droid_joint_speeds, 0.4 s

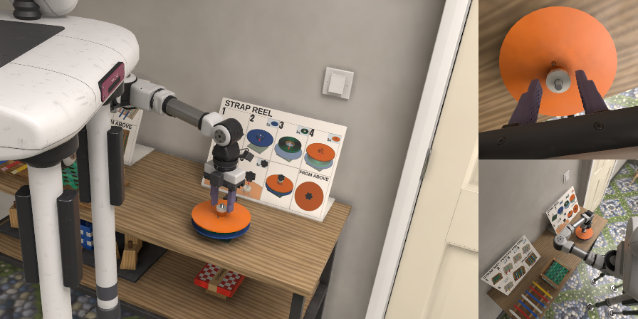R joints 5 94 95 116 89 84 92, 447 -393 89, 0 -1 -100, -54 -84 1, 46. Torso joints 649. Base. Camera -842 -458 872, 90 2 -44, 7 -99 9

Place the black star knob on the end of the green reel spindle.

[-0.10, 0.07, -0.10, -0.34, -0.13, 0.08, 0.24, 0.44, 0.000, 0.000, 0.000, 0.000]
